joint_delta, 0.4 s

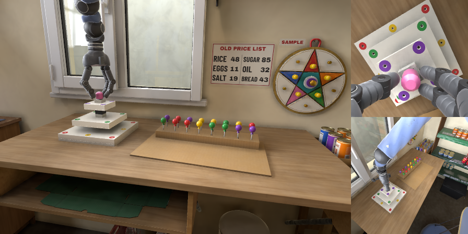R joints 130 2 -147 101 -31 30 -141, 772 2 1035, 0 0 -100, 83 -56 0, 30, tips 0 -27 177, 15 26 178, -15 26 178. Torso joints 741. Base. Camera -104 -498 1196, 95 17 -26, 19 -98 2

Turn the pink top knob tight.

R495509514498480498492491t500506499i500494499m500497500 B500500500
